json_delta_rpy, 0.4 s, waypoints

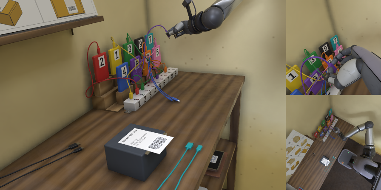R 552 -231 248, 87 25 -42, 27 -96 -1, 2, tips 15 29 90, 16 49 92, 6 37 53, -8 36 47. Base. Camera 160 702 419, 45 -81 -38, -89 -45 -8

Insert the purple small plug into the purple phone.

{"arm": {"position": {"x": 107.8, "y": 11.1, "z": -52.3}, "rotation": {"roll": 6.7, "pitch": -21.2, "yaw": -20.3}, "grip": 0.00, "thumb": {"thumb_x": 1.8, "thumb_y": 13.6, "thumb_z": -7.2}, "index": {"index_x": 1.9, "index_y": -13.0, "index_z": -8.0}, "middle": {"middle_x": 0.0, "middle_y": 0.0, "middle_z": -0.1}, "ring": {"ring_x": 0.0, "ring_y": 0.2, "ring_z": 0.6}}, "base": {"forward": 0.0, "left": 0.1, "turn_left": 0.0}}
